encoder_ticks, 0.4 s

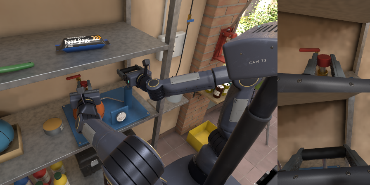R joints -64 22 -16 103 73 -52 111, 521 30 1235, 100 0 -8, 0 -100 0, 90. L joints 31 -6 20 120 130 36 26, 522 249 1225, 96 -27 9, -27 -96 0, 28. Torso joints 473. Camera -113 394 1650, 66 -45 -60, -54 -84 4
1317,2297,1863,3225,2883,1451,3308,90,2395,1977,2280,3417,3532,2459,2348,28,473

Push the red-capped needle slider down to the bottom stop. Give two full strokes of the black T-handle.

1317,2295,1862,3226,2884,1452,3306,80,2401,1999,2276,3439,3558,2487,2302,0,473
